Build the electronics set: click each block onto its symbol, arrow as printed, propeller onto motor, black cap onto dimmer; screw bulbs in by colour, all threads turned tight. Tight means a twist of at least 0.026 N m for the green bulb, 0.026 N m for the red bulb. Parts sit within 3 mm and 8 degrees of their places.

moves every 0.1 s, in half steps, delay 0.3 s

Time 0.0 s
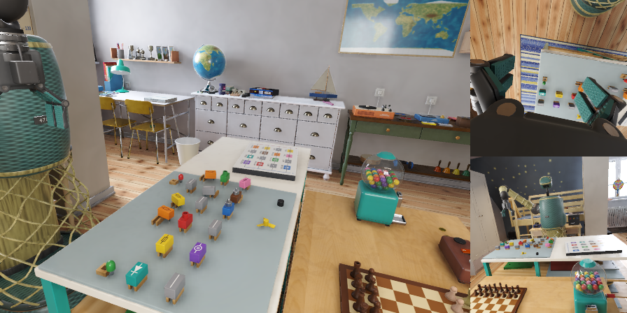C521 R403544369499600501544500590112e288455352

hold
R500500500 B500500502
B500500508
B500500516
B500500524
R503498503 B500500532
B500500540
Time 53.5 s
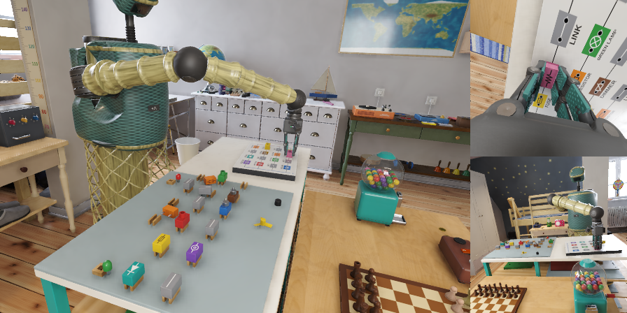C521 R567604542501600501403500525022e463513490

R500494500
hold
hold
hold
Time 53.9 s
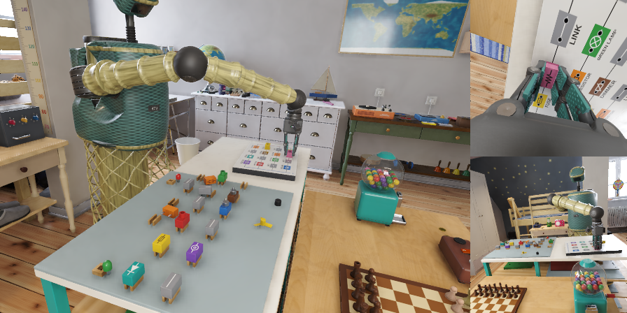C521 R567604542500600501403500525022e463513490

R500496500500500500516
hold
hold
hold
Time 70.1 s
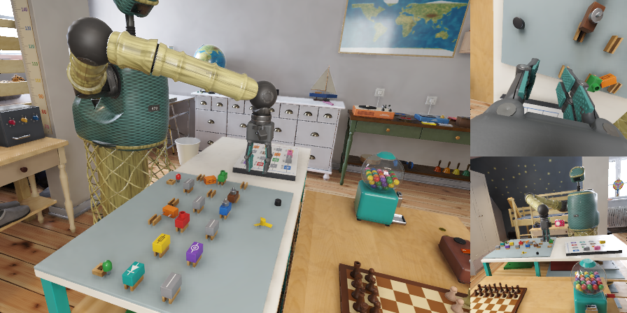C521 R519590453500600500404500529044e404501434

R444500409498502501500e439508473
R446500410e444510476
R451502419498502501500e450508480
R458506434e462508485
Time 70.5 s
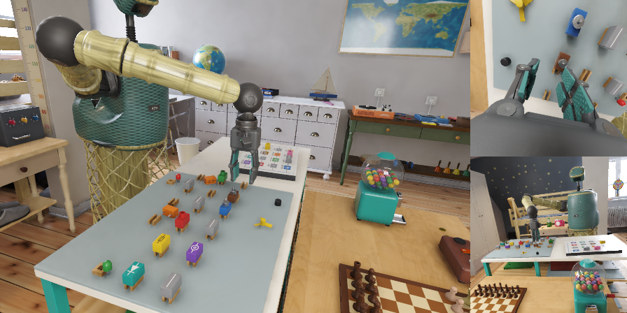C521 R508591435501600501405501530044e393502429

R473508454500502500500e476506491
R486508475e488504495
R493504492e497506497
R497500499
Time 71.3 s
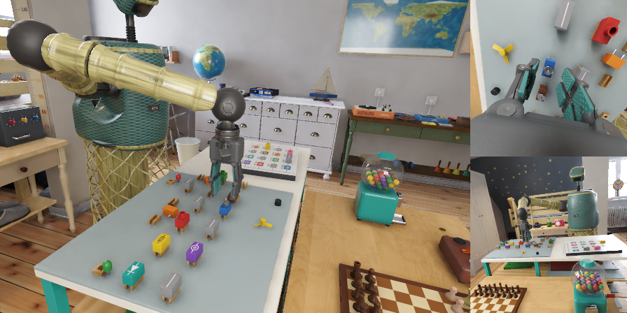C521 R497592416501600500405501532044e380505423

R503510503499500503500
R503528501
R502542499
R500548500
R500540500e505522496
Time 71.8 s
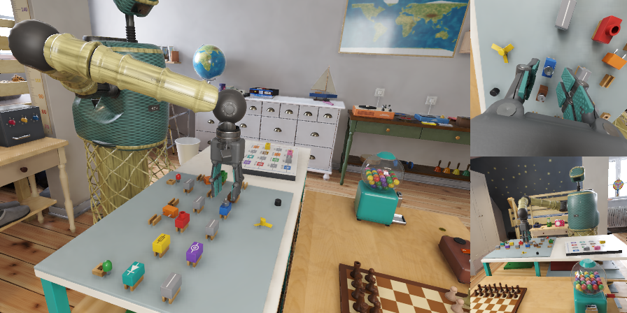C521 R497595417499600500405500532044e382505424

R501526502
R501514502
hold
hold
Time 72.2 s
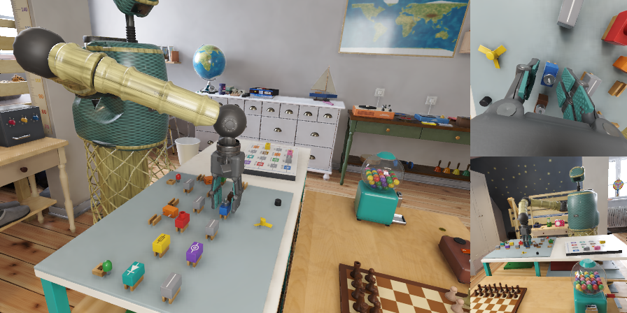C521 R497604416499600500405499532044e383509423

R500498500500500500460
R497498499500500500460
R498498501500500500460
R500498500500500500474
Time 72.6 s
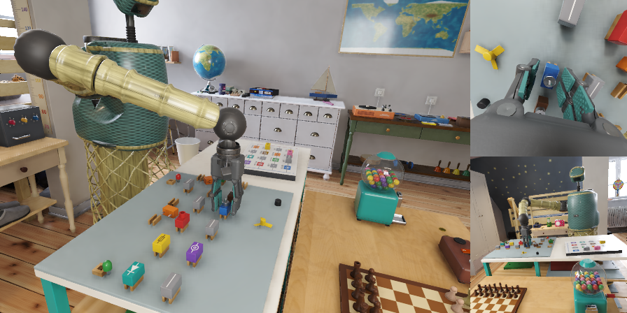C521 R497605416499600500405500532044e383510423

hold
hold
R501500502
hold
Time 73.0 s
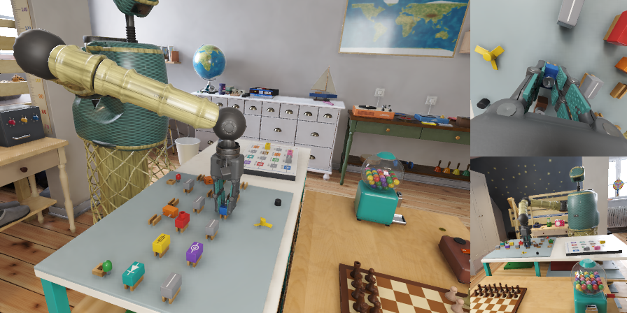C521 R497604416499600500405500532022e383510423

hold
hold
hold
R501498502
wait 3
R501482502
R501462504
R509436516e497476505
R521422533500498500500
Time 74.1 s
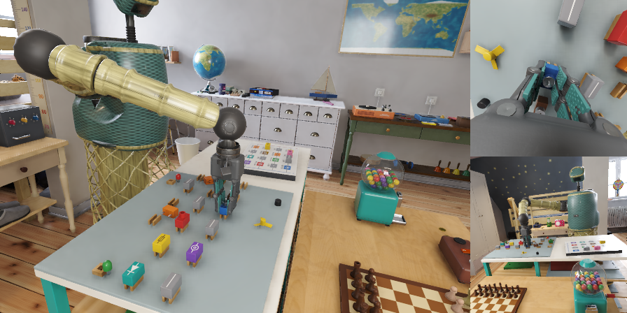C521 R497604416499600500405500532022e383509423

R536434556
R552458578e550474524
R560480590500498500500e560488525
R563494591500498500500e563492528
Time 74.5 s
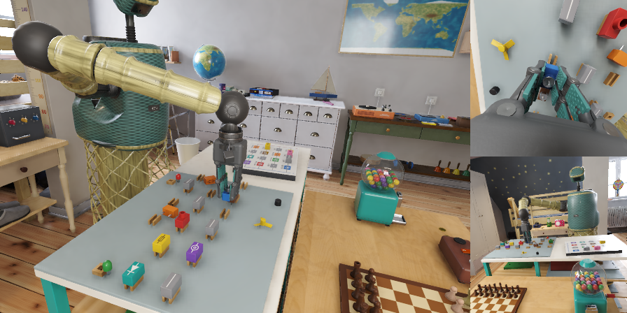C521 R501590421500600500405500531022e385502425

R561500592500498500500e567494531
R561500594e567496533
R561498594502498499500e568496535
R563500593e569498539
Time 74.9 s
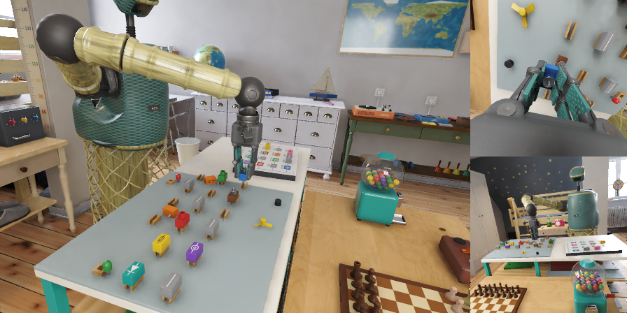C521 R512587438499600499405500530022e395500430

R563500591499498498500e570502541
R561500592499496498500e569500545
R561500592e568500548
R561500592e569504552
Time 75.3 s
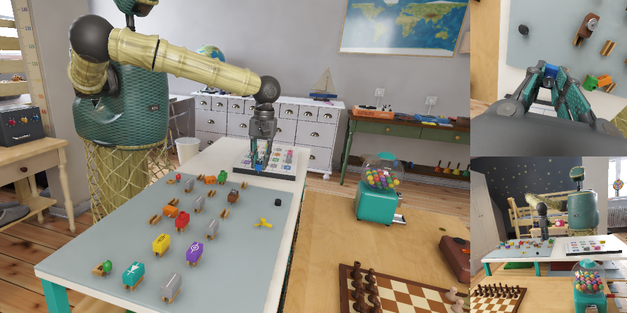C521 R525586458499600500404499529022e411499438

R561500592500498500500e567506554
R563500591e564506557
R561502592499498498500e565508561
R557510589e561514560
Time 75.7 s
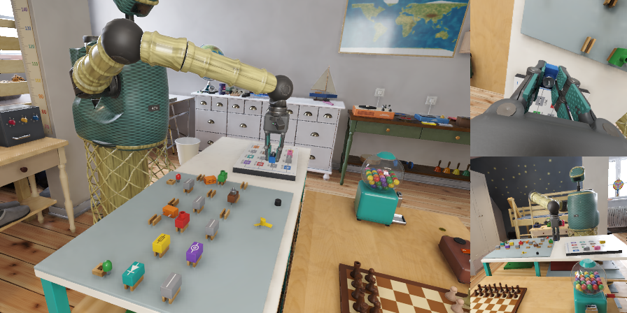C521 R540587480499600500404500527022e430500452

R549522575501498497500e554520552
R540530559e545522542
R524530535e529522524
R509526516500498500500
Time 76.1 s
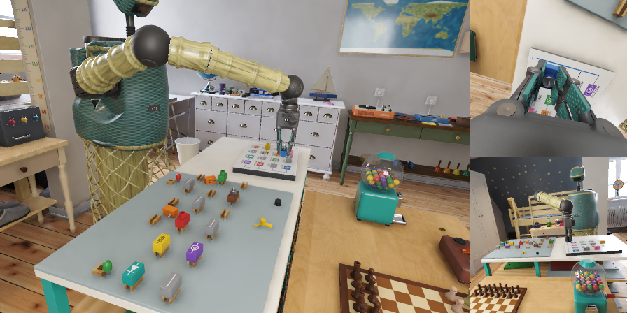C521 R552588497500600499403500526022e441502462

R501514504
hold
R500498500
hold
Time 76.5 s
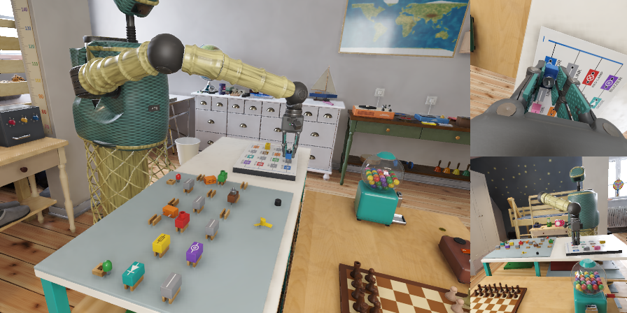C521 R558594506500600500403500525022e448506468

hold
R499500498
R499500496
R499500496
hold
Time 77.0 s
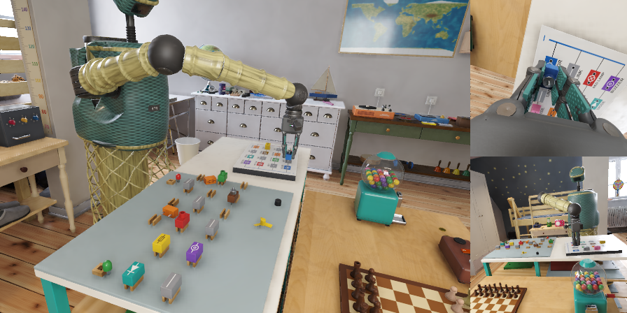C521 R558594506500600500403500525022e448506468

hold
hold
hold
hold
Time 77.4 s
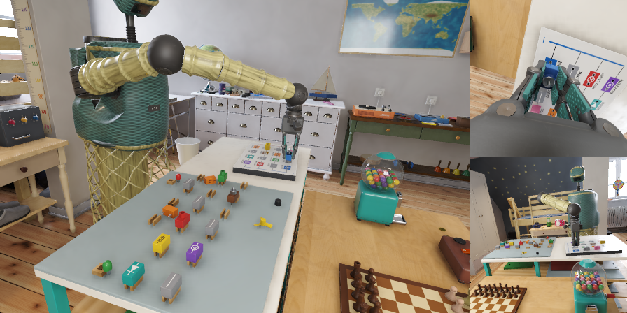C521 R558594505500600500403500525022e448506468

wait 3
R499498503
R501498504
hold
R501500502
R497500499
R498502501
R500512500
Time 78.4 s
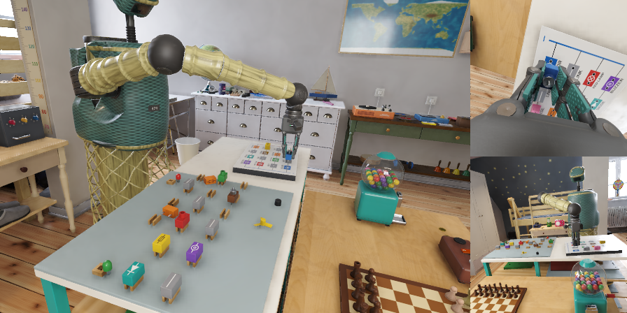C521 R558594506500600500403500525022e448506468

R502524499
R501528497502500499500
R499526498
R497522499e500516494
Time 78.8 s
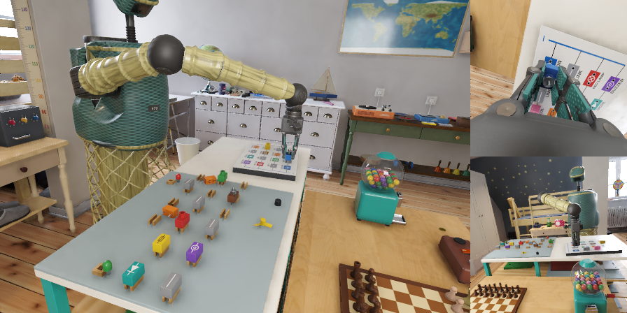C521 R558595506500600500403500525022e448507468

R498524501e503520495
R501530502
R501536502
R500538500
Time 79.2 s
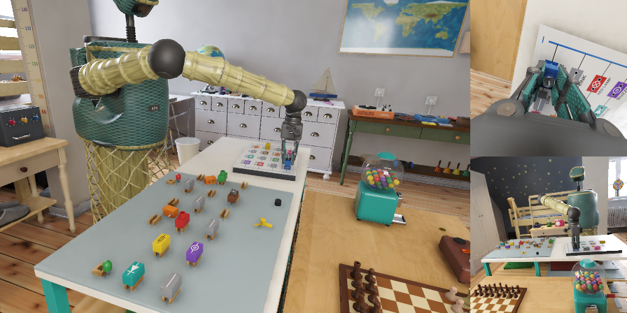C521 R558601505500600501403500525022e448510468

R500548500
R501550502
R501548502
R501532502
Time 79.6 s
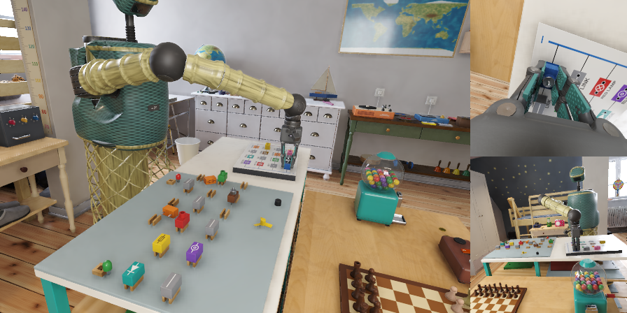C521 R558604506500600500403500525022e449512468

R500516500e499506496
R500512500e499506496
Re501508497
R501510502
